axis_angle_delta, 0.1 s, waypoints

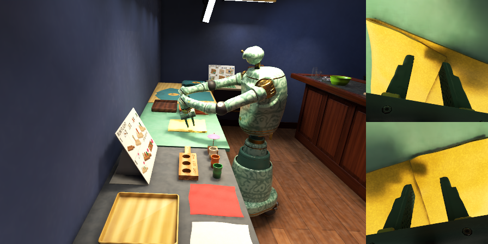R 543 -169 60, -28 0 -96, -96 3 28, 36. L 539 64 57, -30 -18 -94, 95 0 -30, 36. Base. Camera 636 1796 691, -2 -94 -33, -100 1 4

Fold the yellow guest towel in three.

right position: 1.1 0.4 2.3; rotation: 0.04 -1.00 -0.01 6.4; gripper: 4.0
left position: 1.2 0.6 2.3; rotation: 0.51 -0.84 -0.18 7.6; gripper: 4.0
base: 0.0 0.1 0.0
